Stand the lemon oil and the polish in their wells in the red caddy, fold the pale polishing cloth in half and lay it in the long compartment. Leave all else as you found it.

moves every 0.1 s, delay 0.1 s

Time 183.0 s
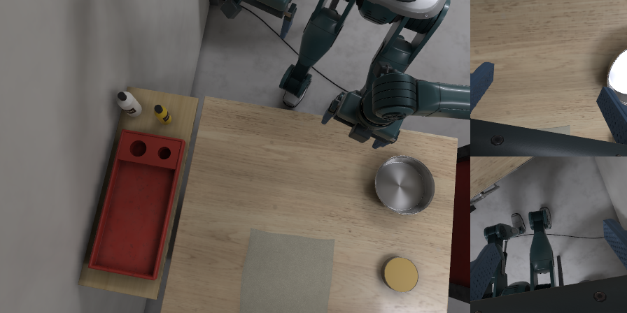C580 R511669351501600500411500545110e495599423 L562688297501600501589500454110e637638296

hold
B502500505
B506501517
B512503533
B518504547
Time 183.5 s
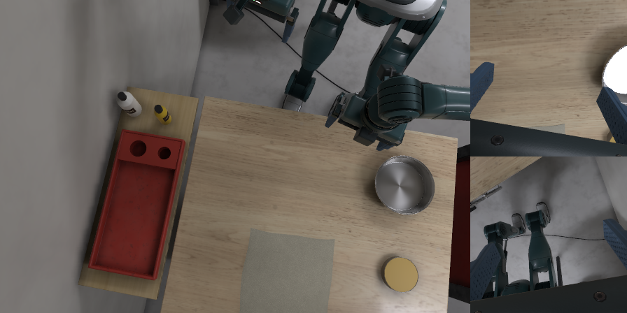C580 R513669344501600500409501541110e494600415 L567688292501600500591499459110e642638295

B522505558
B524506565
B525506568
B524506566
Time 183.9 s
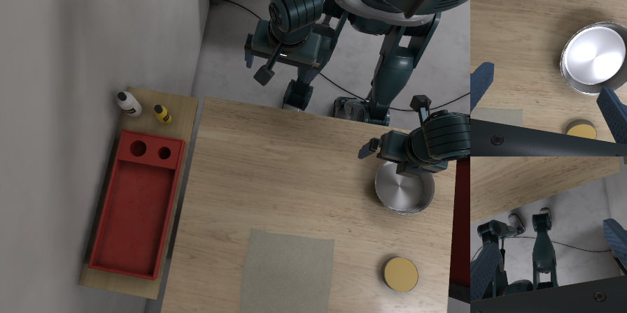C580 R525669316500600501403500523110e492599383 L588688276501600501597500477110e661638293

B522505560
B518504549
B513503536
B507502520
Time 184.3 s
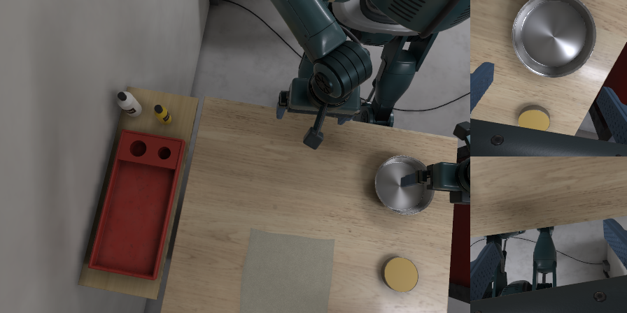C580 R539669296500600501400500507110e496599357 L607689266500600501600500492110e676638294

hold
hold
hold
hold
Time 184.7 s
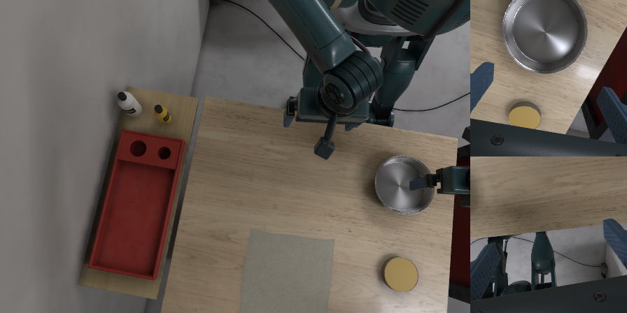C580 R540669295500600501400500506110e496599355 L608688266500600501600500493110e677638295

hold
R488505504500504500460e486512504
R475510508500508500460e476521511
R463514510500511500460
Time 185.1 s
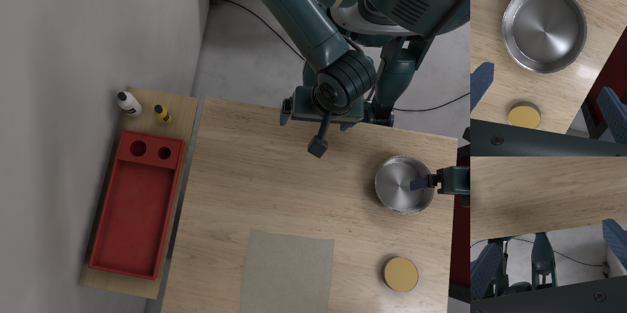C580 R535671297500600501401500512099e491604357 L608688266500600501600500493110e677638295

R457516512500513500461
R455517513500514500500
R453518514500514500500
R452518514500514501500
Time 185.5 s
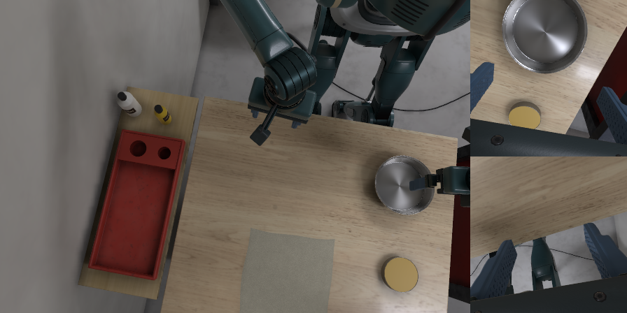C580 R515679302501600500405501532063e480617369 L608688266500600501600500493110e677638295

R453517513500514501500
R454517513501514501500e485537524
R454517513501514501500e490532523
R455517512500514501500e496518523
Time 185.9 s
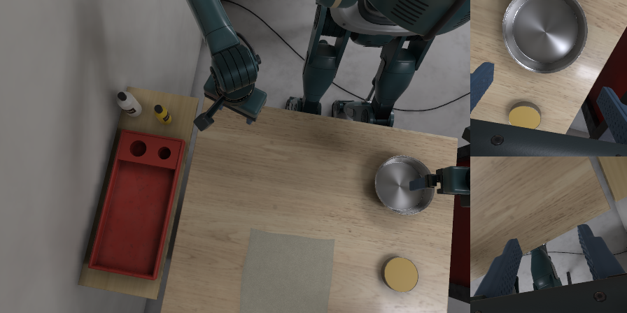C580 R494686308501600500414500552060e473633380 L608688266500600501600500493110e677638295

R455517513500513501500
R454517514501514501500
R452517514500515501500
R452517514500514500500
